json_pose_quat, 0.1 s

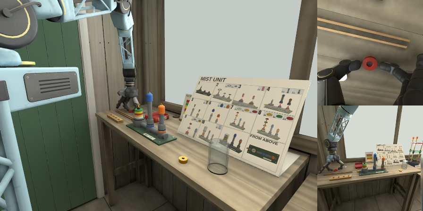R 833 57 8, 0 2 -100, 46 89 2, 46, tips 0 -36 158, 30 125 157, 0 34 161, -30 124 157. Camera -216 -461 312, 93 28 -23, 28 -96 -1
{"arm": {"position": [0.833, 0.057, 0.008], "rotation": [0.002, -0.237, -0.971, -0.010], "gripper": 0.046, "thumb": [0.000, -0.036, 0.158], "index": [0.030, 0.125, 0.157], "middle": [0.000, 0.034, 0.161], "ring": [-0.030, 0.124, 0.157]}}

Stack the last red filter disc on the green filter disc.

{"arm": {"position": [0.833, 0.057, 0.003], "rotation": [0.000, -0.237, -0.971, -0.010], "gripper": 0.047, "index": [0.030, 0.124, 0.157], "ring": [-0.030, 0.125, 0.157]}}
